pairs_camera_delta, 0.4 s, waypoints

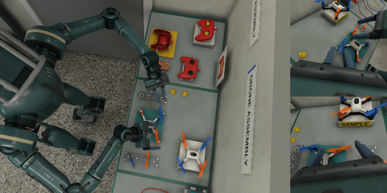R 53 191 1190, 71 17 68, 7 95 -32, 99. L 77 14 1205, 25 87 42, -94 32 -10, 26. Base. Camera 1253, -1 -31 -95

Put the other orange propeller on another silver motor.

R: position x=-36 y=+49 z=-18 rotation rx=+0.0 ry=+1.8 rz=+7.6 | L: position x=+0 y=+0 z=+0 rotation rx=-0.1 ry=+0.1 rz=+0.1 | base forward=+0 left=+0 turn_left=+0.0
